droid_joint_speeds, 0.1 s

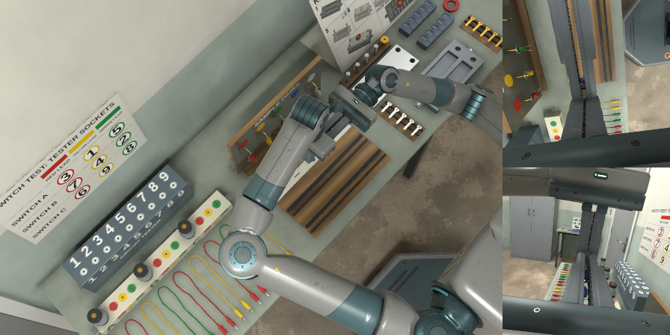R joints 43 25 -34 109 -72 51 138, 569 54 353, 0 100 0, 100 0 1, 6. L joints 100 26 -82 102 101 -100 -12, 569 80 321, 0 0 -100, -100 0 0, 1. Torso joints 749. Base. Camera 185 508 1813, 30 -19 -94, -71 -70 -8

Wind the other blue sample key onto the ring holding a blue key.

[0.01, 0.01, 0.00, 0.01, 0.01, 0.00, 0.01, 1.00, -0.07, 0.12, 0.09, 0.06, 0.01, 0.13, -0.05, 1.00, 0.000, 0.000, 0.000, 0.00]
